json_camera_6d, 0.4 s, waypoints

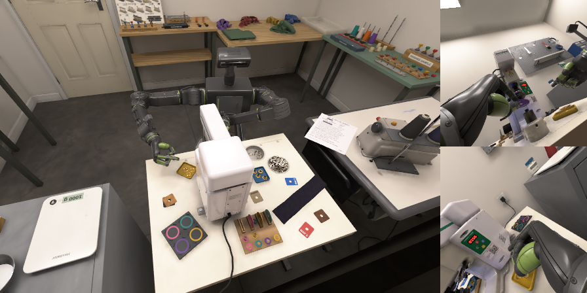R -184 51 838, 94 34 -3, -27 70 -66, 0, tips 21 44 80, 17 48 125, 6 44 74, -10 40 66, -22 39 60. L -29 -34 942, -27 84 -47, 1 49 87, 0, tips 16 -42 124, 17 -54 125, 6 -44 65, -10 -42 57, -22 -41 52. Base. Camera 1515, 4 -68 -73
{"right": {"position": [-0.184, 0.051, 0.838], "rotation": [0.205, -0.631, -0.748, -0.272, 0.697, -0.663], "gripper": 0.000, "thumb": [0.021, 0.044, 0.080], "index": [0.017, 0.048, 0.125], "middle": [0.006, 0.044, 0.074], "ring": [-0.010, 0.040, 0.066], "little": [-0.022, 0.039, 0.060]}, "left": {"position": [-0.029, -0.034, 0.942], "rotation": [-0.963, -0.228, 0.140, 0.011, 0.491, 0.871], "gripper": 0.000, "thumb": [0.016, -0.042, 0.124], "index": [0.017, -0.054, 0.125], "middle": [0.006, -0.044, 0.065], "ring": [-0.010, -0.042, 0.057], "little": [-0.022, -0.041, 0.052]}, "base": [0.000, 0.000, 0.000]}

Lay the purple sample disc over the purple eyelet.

{"right": {"position": [-0.184, 0.051, 0.838], "rotation": [0.205, -0.632, -0.748, -0.272, 0.697, -0.663], "gripper": 0.000, "thumb": [0.021, 0.044, 0.080], "index": [0.017, 0.048, 0.124], "middle": [0.006, 0.043, 0.075], "ring": [-0.010, 0.040, 0.066], "little": [-0.022, 0.039, 0.060]}, "left": {"position": [-0.035, -0.023, 0.935], "rotation": [-0.962, -0.227, 0.150, 0.014, 0.508, 0.861], "gripper": 0.000, "thumb": [0.017, -0.048, 0.122], "index": [0.018, -0.047, 0.123], "middle": [0.006, -0.044, 0.064], "ring": [-0.010, -0.043, 0.057], "little": [-0.021, -0.041, 0.052]}, "base": [0.000, 0.000, 0.000]}
